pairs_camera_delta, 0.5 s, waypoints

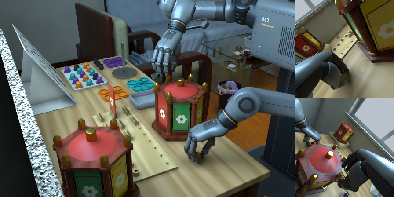R 75 -102 1086, -3 91 42, -60 32 -73, 34, tips 17 21 123, 26 72 125, 6 72 125, -15 72 121. L 157 170 950, -5 88 47, 100 2 7, 6, tips 16 -36 122, 24 -58 125, 6 -61 125, -13 -53 121. Base. Camera 627, -3 -88 -48

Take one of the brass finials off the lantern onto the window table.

R: position x=+1 y=+22 z=+11 rotation rx=-0.2 ry=+0.2 rz=-0.4 grip=-18 thumb thumb_x=+0 thumb_y=+8 thumb_z=+0 index index_x=-2 index_y=-12 index_z=+0 middle middle_x=+0 middle_y=-10 middle_z=+0 ring ring_x=+0 ring_y=-11 ring_z=+0 | L: position x=+1 y=+0 z=-1 rotation rx=+0.0 ry=+0.0 rz=-0.1 grip=+7 thumb thumb_x=+0 thumb_y=+4 thumb_z=+0 index index_x=+0 index_y=-3 index_z=+0 middle middle_x=+0 middle_y=-5 middle_z=+0 ring ring_x=+0 ring_y=-5 ring_z=+0 | base forward=+0 left=+0 turn_left=+0.0
